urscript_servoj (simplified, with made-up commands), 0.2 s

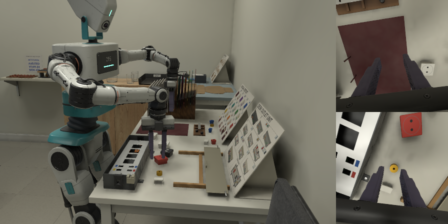R joints 75 44 -87 99 -101 84 -61, 464 -208 84, -1 0 -100, 90 44 0, 37. L joints 95 73 -102 121 88 -84 -122, 375 326 150, 0 0 -100, 19 -98 0, 50. Torso joints 392. Base. Camera 822 -1288 579, -27 93 -26, 96 28 1
right: servoj([1.3145, 0.7670, -1.5237, 1.7254, -1.7681, 1.4728, -1.0666])
right: rq_move(182)
left: servoj([1.6637, 1.2755, -1.7736, 2.1051, 1.5349, -1.4598, -2.1265])
left: rq_move(156)
set_torso([0.392])
set_base([0.000, 0.000, 0.0000])

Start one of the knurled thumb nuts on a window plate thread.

right: servoj([1.2824, 0.7495, -1.5578, 1.6614, -1.8046, 1.4040, -1.2576])
set_base([0.000, 0.000, -0.0001])
